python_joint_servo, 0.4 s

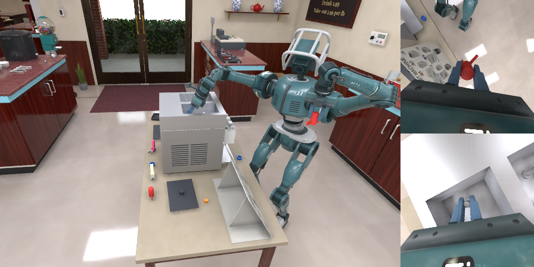R joints 108 30 -101 68 76 -90 81, 638 -280 368, 35 -35 -87, -71 -70 0, 13. L joints 145 48 -118 86 134 -115 -124, 384 291 512, -20 -7 -98, -31 95 0, 27. Torso joints 363. Base. Camera 1332 665 944, -55 -66 -52, -78 62 3
right.servo_j([1.892, 0.531, -1.768, 1.187, 1.324, -1.568, 1.408])
right.gripper.move(0.013)
left.servo_j([2.535, 0.846, -2.065, 1.501, 2.347, -2.009, -2.166])
left.gripper.move(0.027)
torso.move(0.363)
base.move(0.000, 0.000, 0.000)

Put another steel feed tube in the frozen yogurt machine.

right.servo_j([1.884, 0.532, -1.768, 1.190, 1.319, -1.563, 1.411])
right.gripper.move(0.000)
left.servo_j([2.534, 0.844, -2.065, 1.499, 2.347, -2.009, -2.167])
left.gripper.move(0.000)
